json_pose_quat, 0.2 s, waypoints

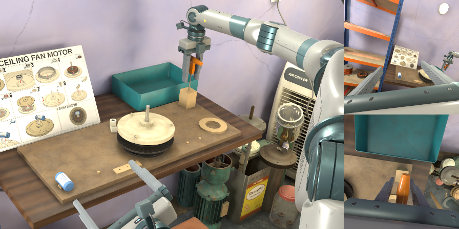R 582 -764 146, -1 0 -100, -54 -84 0, 50. L 502 201 307, 77 -63 -8, -55 -72 43, 128. Base. Camera 190 914 920, 23 -85 -48, -95 -31 10
{"right": {"position": [0.582, -0.764, 0.146], "rotation": [0.000, 0.959, -0.282, -0.003], "gripper": 0.050}, "left": {"position": [0.502, 0.201, 0.307], "rotation": [0.363, 0.729, -0.089, 0.573], "gripper": 0.128}, "base": [0.000, 0.000, 0.000]}

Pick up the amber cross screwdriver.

{"right": {"position": [0.582, -0.764, 0.133], "rotation": [0.001, 0.960, -0.282, -0.002]}, "left": {"rotation": [0.364, 0.729, -0.088, 0.574]}}
